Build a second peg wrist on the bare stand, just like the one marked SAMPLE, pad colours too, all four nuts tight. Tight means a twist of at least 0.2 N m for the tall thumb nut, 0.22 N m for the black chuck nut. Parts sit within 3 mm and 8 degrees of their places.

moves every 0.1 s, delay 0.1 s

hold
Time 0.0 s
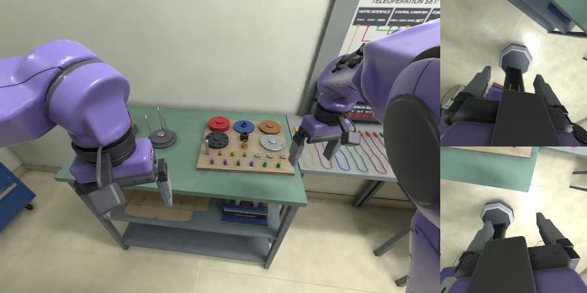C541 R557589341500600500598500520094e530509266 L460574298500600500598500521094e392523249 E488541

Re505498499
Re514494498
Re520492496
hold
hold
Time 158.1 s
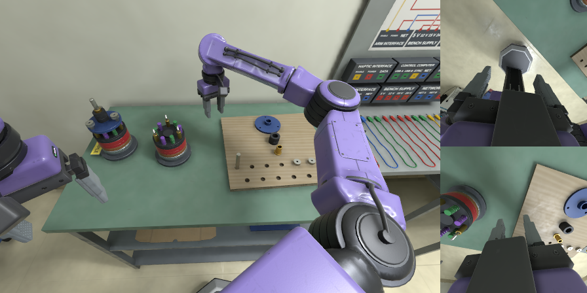C549 R494609389500600500585500553042e561565340 L436572281500600500583500556094e392520209 E466549

R564518521500480499500
R564518522500480499500
R563520521500481500500
R563520521500481500500e524511489
R561521520500481500500e520510490
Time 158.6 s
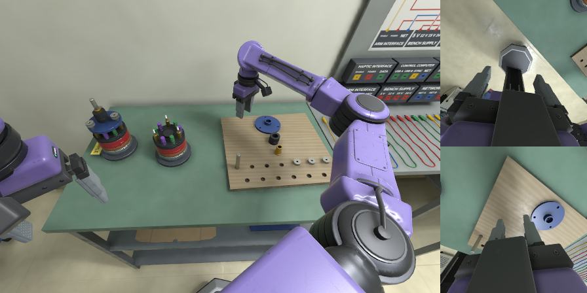C549 R519617398500600500567500574042e576570335 L436572281500600500583500556094e392520210 E466549

R559521520500481499500e515509491
R550520517501484499500e511506493
R539517513501490499500e506506495
R524511508
R512505504500499500500
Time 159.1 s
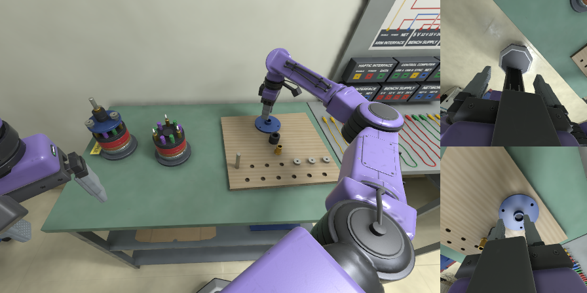C549 R546626407500600500544500590042e582573331 L436571281500600500583500556094e392520209 E466549

R504502501
hold
hold
hold
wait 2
R499510500
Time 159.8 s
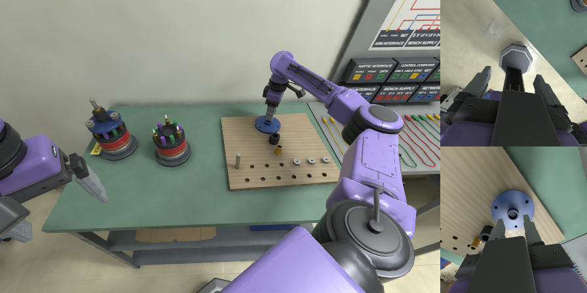C549 R549628408500600500543500590042e583574331 L436571281500600500583500556094e392520210 E466549

R498520499
R498527499
R499525500
R500516500
hold
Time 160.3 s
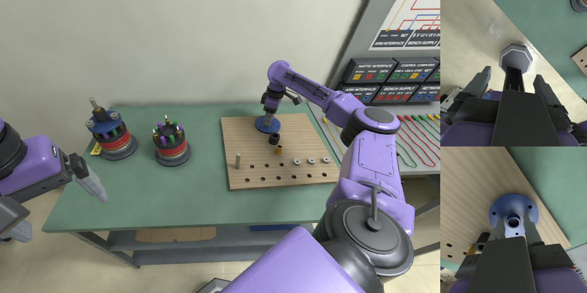C549 R548636408500600500543500590042e582575331 L436571281500600500583500556094e392520209 E466549

hold
hold
R500500500500499500478
hold
hold
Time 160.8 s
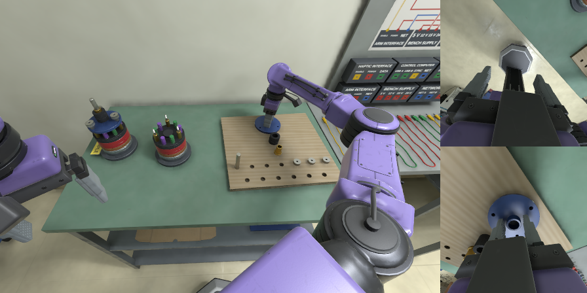C549 R549637408500600500543500590029e582576331 L436571281500600500583500556094e392520210 E466549

hold
R499499500
R494493498
R486485495
R470476490
R456470484500499500500
R445468481
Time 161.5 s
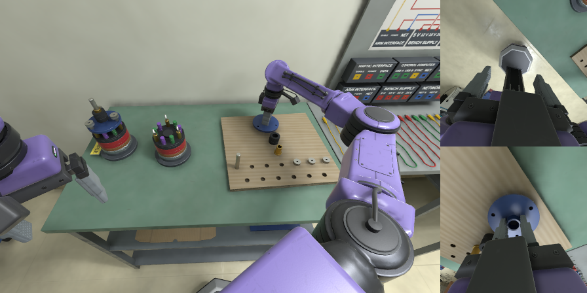C549 R544634406500600500543500590029e582574331 L436571281500600500583500556094e392520209 E466549

R443467479500498500500e486493508
R442467479500498500500e482494510
R442467479500498500500e477492511
R441467480500498500500e473491512
R440468479
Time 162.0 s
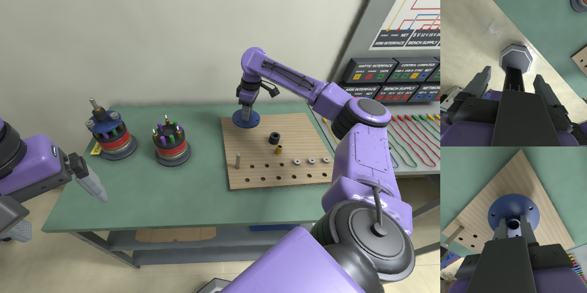C549 R520620398500600500540500592029e576571335 L436571281500600500583500556094e392520209 E466549

R440468479500498501500
R440469479
R440470479500498501500e461485509
R440472478500498500500e456485508
R439474478500498500500e455486505
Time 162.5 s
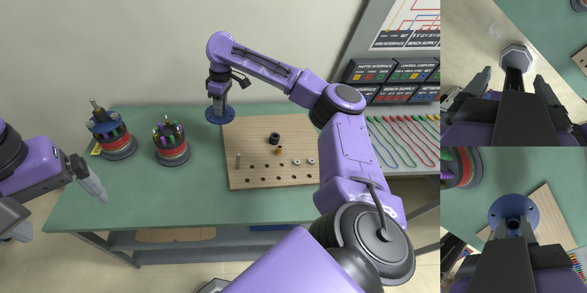C549 R494607389500600500538500592029e561565340 L436572281500600500583500556094e392520209 E466549

R439475478500498500500e451485503
R438478478500498500500e450487499
R438480478500498501500
R439484478500498501500
R443487479501498501500
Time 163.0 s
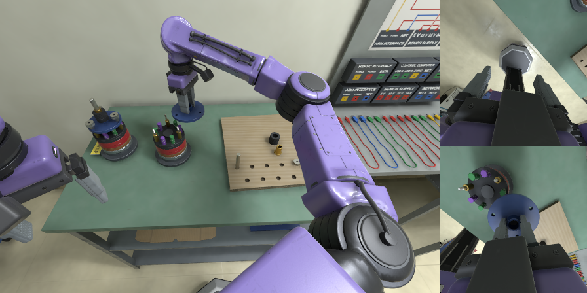C549 R469597380501600500535500593029e539559341 L436572281500600500583500556094e392520209 E466549

R453492483
R466495487501499500500e467498491
R482498493
R493499497
hold
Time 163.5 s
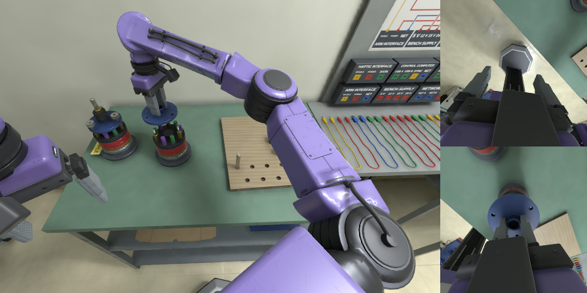C549 R448593372500600500533500594029e522556337 L436572281500600500583500556094e392520210 E466549

hold
hold
R500499500
hold
hold
hold
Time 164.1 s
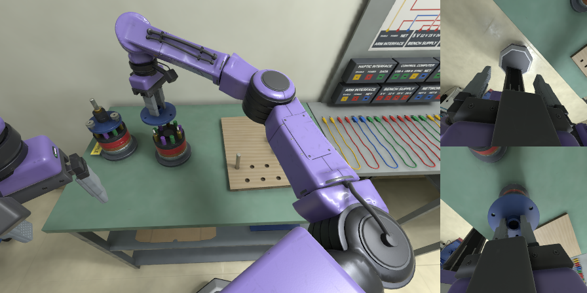C549 R447593372500600500533500594029e521556337 L436572281500600500583500556094e392520209 E466549

R506507498
R510515497
R512522497
R508521498
R504518498
R501514498
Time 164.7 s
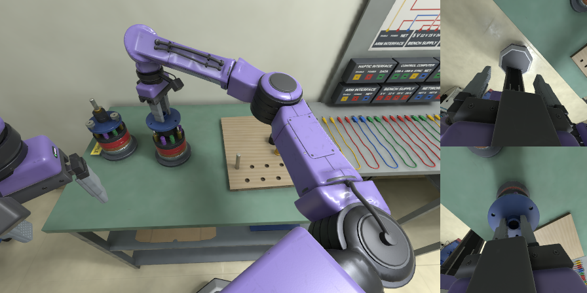C549 R450600372500600500533500594029e526559339 L436572281500600500583500556094e392520209 E466549

R500508499
hold
hold
hold
hold
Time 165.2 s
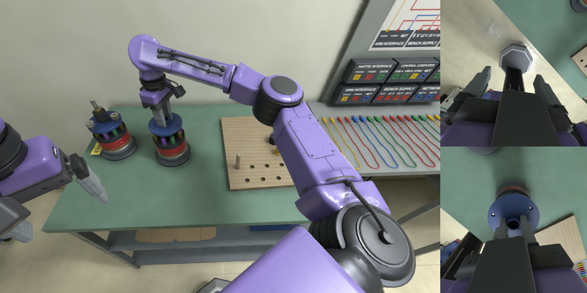C549 R451604371500600500533500594029e527561339 L436572281500600500583500556094e392520209 E466549

R500503499
R500507499
R500511499e502509501
R500511500
R500508500
hold
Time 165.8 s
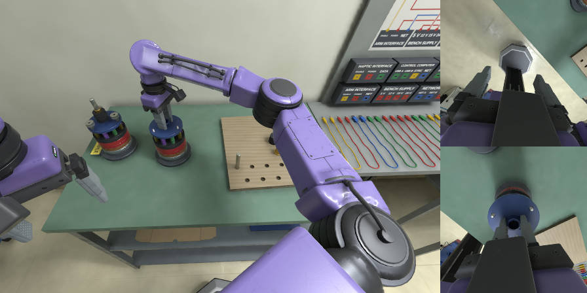C549 R451607371500600500533500594029e528563340 L436572281500600500583500556094e392520209 E466549

hold
R500501499500500500510
R500501500500500500509
hold
R500500500
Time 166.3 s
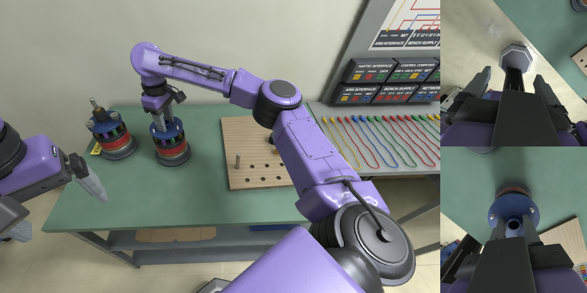C549 R450608371500600500533500594038e528563340 L436571281500600500583500556094e392520210 E466549

R500498499
R501488499
R504479499
R521478497500495500500
R541485495500490500500e544497506
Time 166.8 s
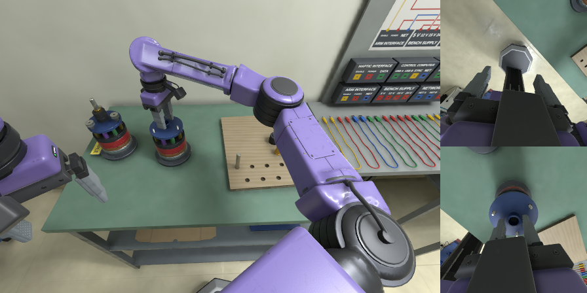C549 R451605371500600500533500594038e528561340 L436571281500600500583500556094e392520209 E466549

R558496493500484500500e561506507
R565503492499481500500e567512503
R567509491499479500500e567514498
R567512491499478499500e565515493
R566514491500477499500
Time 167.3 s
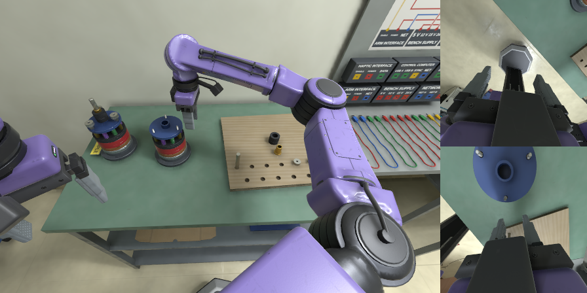C549 R476603368499600500508500600038e551563341 L436571281500600500583500556094e392520209 E466549

R566515491499477499500
R567515491499478499500
R567516491499478499500
R566517491500478499500
R566518491500477499500
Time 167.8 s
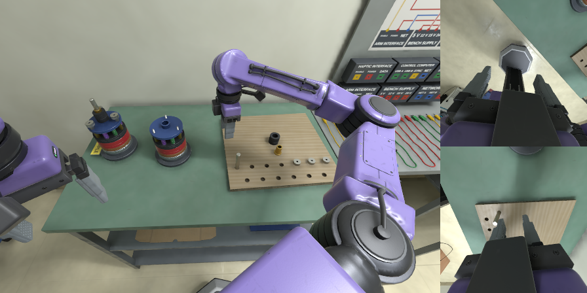C549 R505610364499600500475499597038e579569333 L436572281500600500583500556094e392520209 E466549

R565518491499478499500
R566519491499478499500
R565519491499478499500
R566520491500477499500
R565520491500478500500
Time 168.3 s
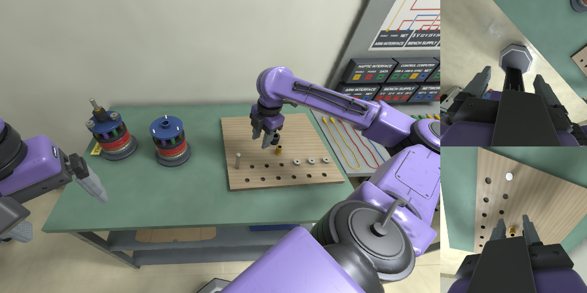C549 R533618360500600500444500583038e601571315 L436572281500600500583500556094e392520210 E466549

R564521491500478500500e527497448
R560522491500479500500
R556522492500480499500
R544518494500486499500
R532514495
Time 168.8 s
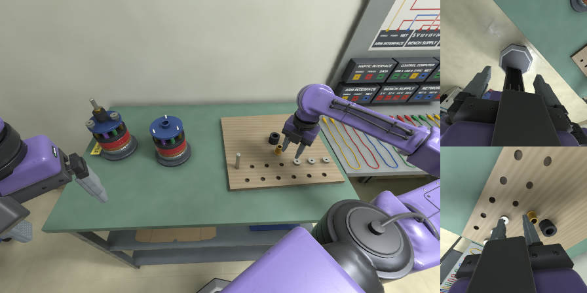C549 R560627356499600500421500561038e613571293 L436572281500600500583500556094e392520210 E466549

R517508498
R507504499
hold
R500500500500500500500
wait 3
R501509499
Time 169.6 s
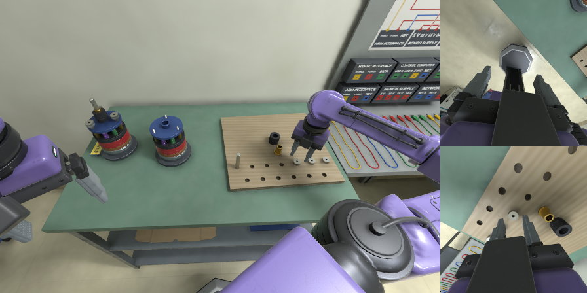C549 R566630356500600500418500558038e615571287 L436572281500600500583500556094e392520210 E466549

R501519499
R501526498
R500524499
R500516499
hold
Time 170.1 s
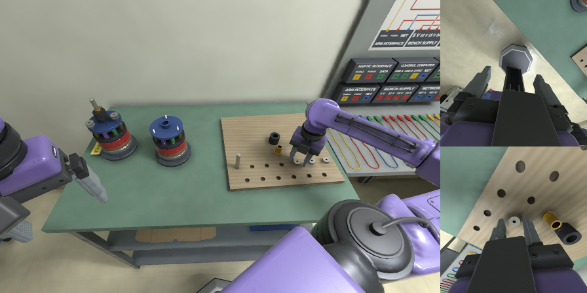C549 R566637355500600500418500558038e615572287 L436572281500600500583500556094e392520210 E466549

hold
hold
R500500500500500500478
hold
hold
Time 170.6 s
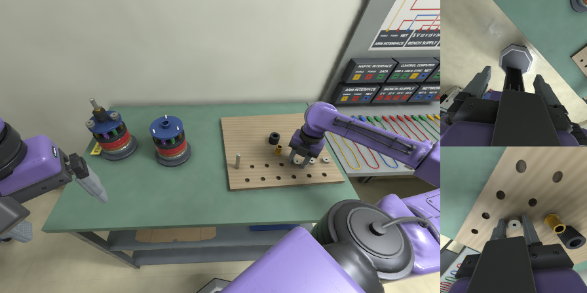C549 R566640355500600500418500558037e615572287 L436572281500600500583500556094e392520210 E466549

hold
R500498500
R500490500
R498479501500499500490
R488470503500496500500
R475466505500492500500
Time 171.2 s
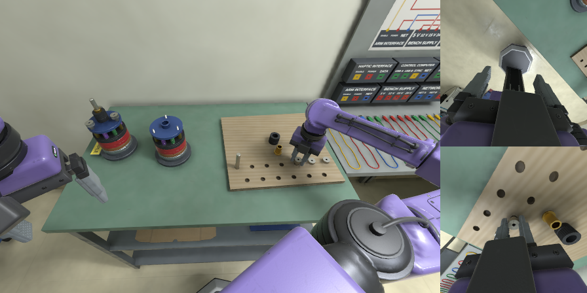C549 R566637355500600500418500558024e615572287 L436572281500600500583500556094e392520209 E466549

R459466509500486500500
R449467512500481500500
R443470513500477500500
R441472514500477500500
R440474513500477500500
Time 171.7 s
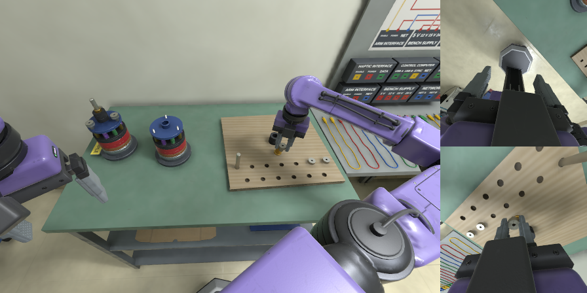C549 R547621360500600500406500535024e610571301 L436572281500600500583500556094e392520209 E466549

R439475514500477500500
R439476513500476500500
R439478514500476500500
R439478514500476501500
R439479514501477501500
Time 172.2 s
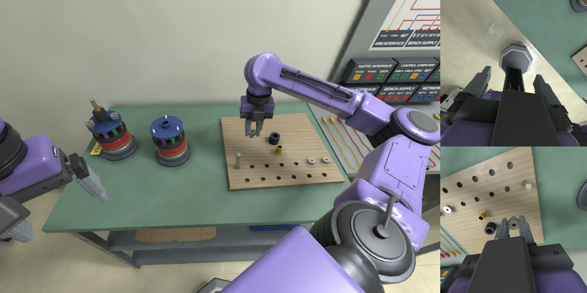C549 R523611365501600499400501503024e594570323 L436572281500600500583500556094e392520209 E466549

R438480514501477501500
R438482514501477501500e445496529
R437483514500477501500
R437484514500477501500
R437485514501477501500
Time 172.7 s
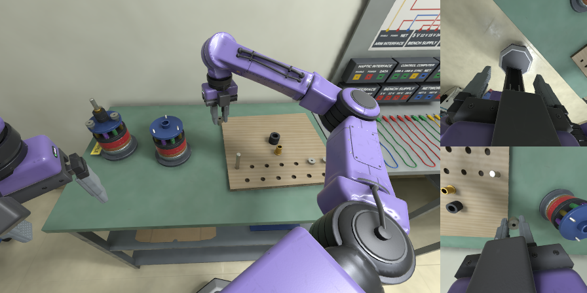C549 R493602372500600499406500465024e570568337 L436572281500600500583500556094e392520210 E466549

R437486514501477501500
R437487515501476501500e432497505
R437489515501477501500e427499500
R439492515501478501500
R442495514501480501500
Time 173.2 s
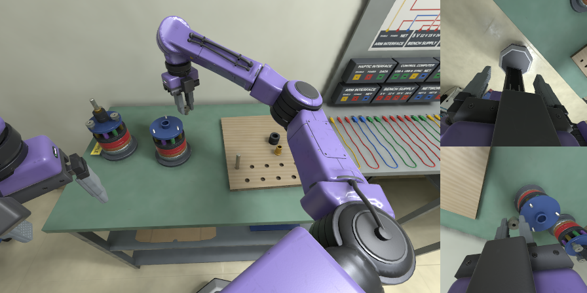C549 R468597378500600499423499437024e540565342 L436572281500600500583500556094e392520210 E466549

R453497511502486500500
R466498508502492500500
R482499505
R493499504501499501500
R500500503
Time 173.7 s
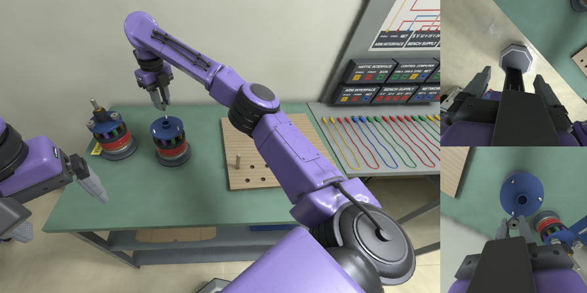C549 R448595382501600500437500423024e514563335 L436572281500600500583500556094e392520210 E466549

hold
hold
hold
hold
hold
hold
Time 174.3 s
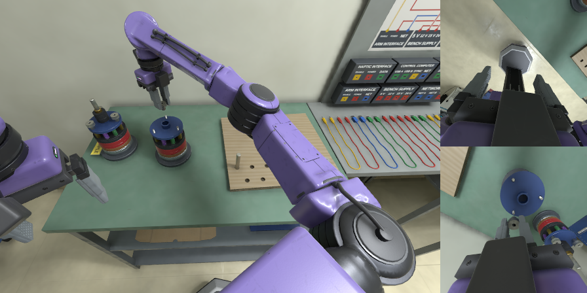C549 R448595383500600500437500422024e514563335 L436572281500600500583500556094e392520210 E466549

hold
R501508499
R501516499
R501520499
R500517500
R500514500
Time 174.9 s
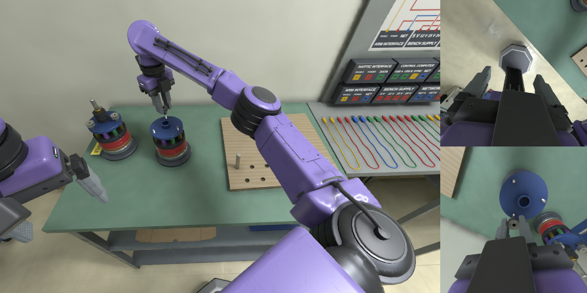C549 R448600382500600500437500422024e516565336 L436572281500600500583500556094e392520210 E466549

R500512500
Re500507501
R501503500
hold
hold
